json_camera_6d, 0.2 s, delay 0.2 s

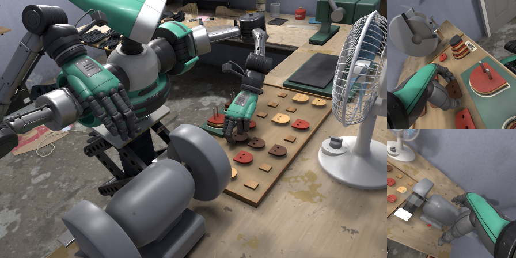R -158 -17 666, 10 82 57, 78 29 -55, 96, tips 15 -12 123, 21 106 124, 4 106 125, -13 107 122, -28 104 102. L 132 16 1023, 9 82 56, 62 -49 62, 51, tips 15 -10 125, 24 -74 126, 6 -78 125, -10 -40 66, -21 -39 59. Base. Camera 637, -11 -82 -57
{"right": {"position": [-0.158, -0.017, 0.666], "rotation": [0.616, -0.501, 0.608, 0.782, 0.291, -0.552], "gripper": 0.096, "thumb": [0.015, -0.012, 0.123], "index": [0.021, 0.106, 0.124], "middle": [0.004, 0.106, 0.125], "ring": [-0.013, 0.107, 0.122], "little": [-0.028, 0.104, 0.102]}, "left": {"position": [0.132, 0.016, 1.023], "rotation": [-0.779, -0.290, 0.556, 0.621, -0.486, 0.616], "gripper": 0.051, "thumb": [0.015, -0.010, 0.125], "index": [0.024, -0.074, 0.126], "middle": [0.006, -0.078, 0.125], "ring": [-0.010, -0.040, 0.066], "little": [-0.021, -0.039, 0.059]}, "base": [0.000, 0.000, 0.000]}

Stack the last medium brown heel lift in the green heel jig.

{"right": {"position": [-0.158, -0.017, 0.666], "rotation": [0.616, -0.501, 0.608, 0.782, 0.291, -0.552], "gripper": 0.096, "thumb": [0.015, -0.012, 0.123], "index": [0.021, 0.106, 0.124], "middle": [0.004, 0.106, 0.125], "ring": [-0.013, 0.107, 0.122], "little": [-0.028, 0.104, 0.102]}, "left": {"position": [0.118, -0.036, 1.013], "rotation": [-0.779, -0.290, 0.556, 0.621, -0.485, 0.616], "gripper": 0.032, "thumb": [0.016, -0.028, 0.123], "index": [0.023, -0.067, 0.124], "middle": [0.006, -0.071, 0.124], "ring": [-0.010, -0.040, 0.062], "little": [-0.020, -0.039, 0.056]}, "base": [0.000, 0.000, 0.000]}
